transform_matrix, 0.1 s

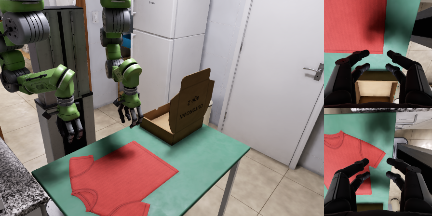R 233 -163 150, 1 0 -100, -100 0 -1, 40, tips 18 -28 147, 18 28 147, -18 28 147, -18 -28 147. L 311 92 148, 0 1 -100, -100 0 0, 39, tips 18 28 146, 18 -28 147, -18 -28 147, -18 28 147. Base. Camera 1029 -533 747, -57 67 -48, 73 68 7
right matrix: 0.004 -1.000 0.007 0.233 -1.000 -0.004 0.004 -0.163 -0.004 -0.007 -1.000 0.150; gripper: 0.040; thumb: 0.018 -0.028 0.147; index: 0.018 0.028 0.147; middle: -0.018 0.028 0.147; ring: -0.018 -0.028 0.147
left matrix: 0.002 -1.000 0.005 0.311 -1.000 -0.002 0.006 0.092 -0.006 -0.005 -1.000 0.148; gripper: 0.039; thumb: 0.018 0.028 0.146; index: 0.018 -0.028 0.147; middle: -0.018 -0.028 0.147; ring: -0.018 0.028 0.147
base: 0.000 0.000 0.000

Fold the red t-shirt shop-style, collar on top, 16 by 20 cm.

right matrix: 0.004 -1.000 0.007 0.258 -1.000 -0.004 0.004 -0.172 -0.004 -0.007 -1.000 0.145; gripper: 0.050; thumb: 0.018 -0.033 0.147; index: 0.018 0.033 0.147; middle: -0.018 0.033 0.147; ring: -0.018 -0.033 0.147
left matrix: 0.002 -1.000 0.004 0.321 -1.000 -0.002 0.006 0.098 -0.006 -0.004 -1.000 0.137; gripper: 0.050; thumb: 0.018 0.033 0.146; index: 0.018 -0.034 0.147; middle: -0.018 -0.034 0.147; ring: -0.018 0.033 0.147
